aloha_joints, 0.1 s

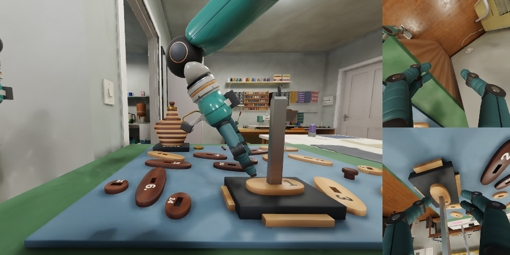R joints 139 32 -118 95 116 -86 87, 450 -109 948, -2 -53 -85, 98 -20 10, 57, tips 0 -39 146, 12 36 147, -12 35 146. L joints 80 91 -53 84 -83 95 64, 495 484 975, 0 0 -100, 65 76 0, 57, tips 0 37 146, 12 -36 147, -12 -36 147. Torso joints 433. Base. Head 0 5. Camera 194 0 1034, 100 0 -9, 0 -100 0
[1.405, 1.593, -0.925, 1.468, -1.446, 1.659, 1.122, 0.45, 0.000, 0.037, 0.146, 0.012, -0.036, 0.147, -0.012, -0.036, 0.147, 2.431, 0.556, -2.062, 1.661, 2.033, -1.495, 1.519, 0.45, 0.000, -0.039, 0.146, 0.012, 0.036, 0.147, -0.012, 0.035, 0.146, 0.433, 0.000, 0.000, 0.000, 0.000, 0.087]

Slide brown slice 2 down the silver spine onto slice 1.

[1.408, 1.595, -0.922, 1.469, -1.445, 1.661, 1.122, 0.45, 0.000, 0.038, 0.146, 0.012, -0.037, 0.147, -0.012, -0.037, 0.147, 2.362, 0.506, -2.099, 1.358, 2.057, -1.564, 1.383, 0.45, 0.000, -0.037, 0.145, 0.012, 0.036, 0.147, -0.012, 0.036, 0.146, 0.432, 0.000, 0.000, 0.000, 0.000, 0.090]
